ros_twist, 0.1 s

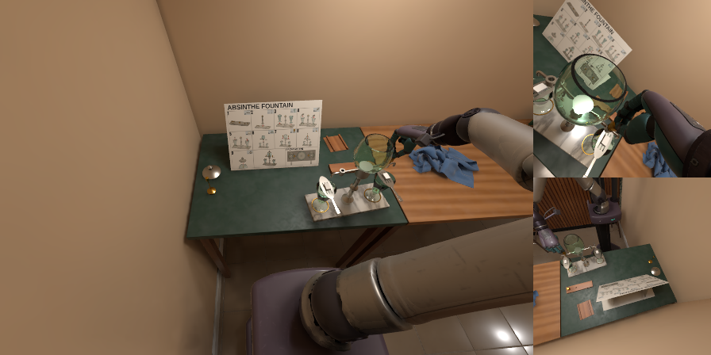R 470 -310 281, 3 1 -100, 96 26 3, 0, tips 16 43 122, 23 52 124, 6 52 124, -10 40 64, -21 39 57. Base. Camera 15 146 795, 61 -5 -79, -8 -100 0

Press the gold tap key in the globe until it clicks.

twist: {linear: {x: -0.003, y: 0.003, z: -0.037}, angular: {x: 0.00, y: 0.00, z: 0.00}}
gripper: {position: 0.000}
thumb: {thumb_x: -0.019, thumb_y: -0.157, thumb_z: 0.068}
index: {index_x: 0.018, index_y: 0.095, index_z: 0.039}
middle: {middle_x: 0.011, middle_y: 0.083, middle_z: 0.040}
ring: {ring_x: 0.000, ring_y: 0.000, ring_z: 0.037}
little: {little_x: -0.013, little_y: 0.001, little_z: 0.036}
cmd_vel: {linear: {x: 0.000, y: 0.000}, angular: {z: 0.00}}
